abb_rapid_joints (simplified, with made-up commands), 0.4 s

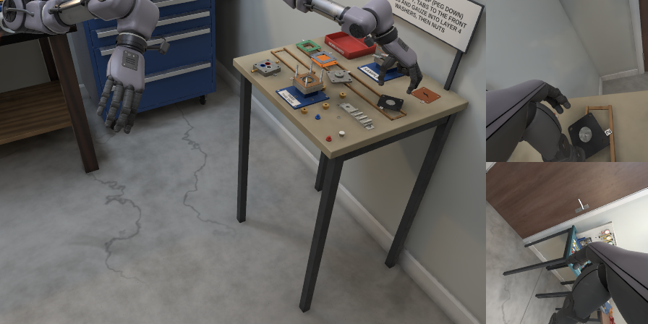R joints -17 26 135 159 94 -157, 339 -368 200, -13 -48 -87, 90 -42 10, 96, tips 15 -12 123, 26 105 124, 5 106 125, -16 106 122, -40 102 103. L joints 21 11 63 -2 -48 21, 593 403 70, 2 0 -100, -94 -35 -2, 68, tips 15 -5 124, 24 -88 125, 5 -89 125, -11 -40 66, -27 -38 59. Torso joints 644. Base. Camera 1108 -761 797, -52 53 -66, 70 72 3
T_ROB_R: MoveAbsJ [-17.1,26.1,134.8,158.9,93.8,-156.6], v10, fine, tool0;
T_ROB_R: g_MoveTo 96.0;
T_ROB_R: Set_thumb [15.0,-12.1,123.1];
T_ROB_R: Set_index [25.9,105.4,124.4];
T_ROB_R: Set_middle [5.0,106.3,125.3];
T_ROB_R: Set_ring [-16.1,106.2,121.7];
T_ROB_R: Set_little [-39.7,102.0,103.2];
T_ROB_L: MoveAbsJ [20.5,11.0,63.2,-2.1,-47.6,20.8], v10, fine, tool0;
T_ROB_L: g_MoveTo 68.3;
T_ROB_L: Set_thumb [14.7,-5.2,124.4];
T_ROB_L: Set_index [24.3,-88.4,125.4];
T_ROB_L: Set_middle [5.0,-88.7,125.2];
T_ROB_L: Set_ring [-11.3,-40.0,66.3];
T_ROB_L: Set_little [-27.1,-37.7,59.5];
Set_torso [643.9];
Set_base [0.0,0.0,0.0];

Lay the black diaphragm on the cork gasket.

T_ROB_L: MoveAbsJ [22.7,10.1,52.6,-3.7,-39.2,21.6], v150, fine, tool0;
T_ROB_L: g_MoveTo 68.7;
T_ROB_L: Set_thumb [14.9,-5.5,124.3];
T_ROB_L: Set_index [24.2,-88.6,125.4];
T_ROB_L: Set_middle [5.0,-88.8,125.2];
T_ROB_L: Set_ring [-11.4,-40.0,66.4];
T_ROB_L: Set_little [-26.9,-37.5,59.1];
Set_base [-0.1,-0.1,0.0];
